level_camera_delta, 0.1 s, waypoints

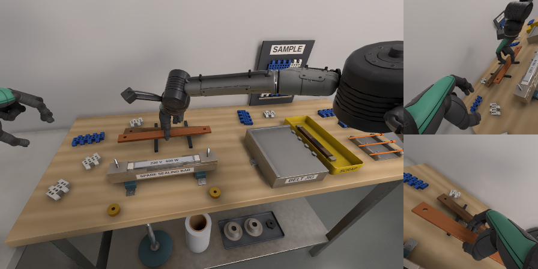R -102 366 460, -9 100 -3, -21 1 98, 26, tips 15 26 124, 24 67 125, 6 67 125, -10 42 56, -20 38 54. L -360 254 321, 11 94 33, -30 35 -89, 50, tips 15 -14 124, 24 -79 125, 6 -80 126, -10 -40 66, -21 -39 59. Base. Head -12 31. Camera 1301, 2 63 78, 100 -3 0

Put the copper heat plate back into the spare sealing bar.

R498472474500501499486t504536485i498482494m499481492r500500499l501500500 L501500499499499500499t500500500i500500500m500500500r500500500l500500500 B500500500 E502501
